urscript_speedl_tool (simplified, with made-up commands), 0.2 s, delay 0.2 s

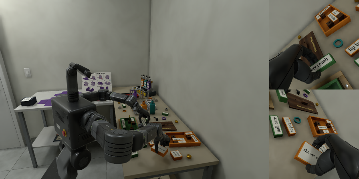R 154 638 748, 0 100 0, 63 0 78, 53, tips 15 13 124, 24 81 125, 6 81 125, -10 41 57, -21 40 52. L 77 636 1043, 0 100 0, -99 0 -14, 24, tips 15 -24 125, 23 -63 125, 7 -62 126, -10 -40 60, -21 -40 54. Base. Camera 719, 0 32 95, 100 0 0

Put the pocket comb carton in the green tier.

right: speedl(in_tool([-0.046, 0.222, 0.000, 0.01, 0.01, -0.58]), a=5)
right: rq_move(151)
right: set_thumb([0.000, 0.000, 0.000])
right: set_index([0.000, 0.000, 0.000])
right: set_middle([0.000, 0.000, 0.000])
right: set_ring([0.000, 0.000, 0.000])
right: set_little([0.000, 0.000, 0.000])
left: speedl(in_tool([-0.021, 0.182, -0.053, -0.02, 0.01, -0.02]), a=5)
left: rq_move(231)
left: set_thumb([0.000, 0.000, 0.000])
left: set_index([0.000, 0.000, 0.000])
left: set_middle([0.000, 0.000, 0.000])
left: set_ring([0.000, -0.004, -0.005])
left: set_little([-0.001, -0.004, -0.005])
set_base([0.000, 0.000, 0.00])
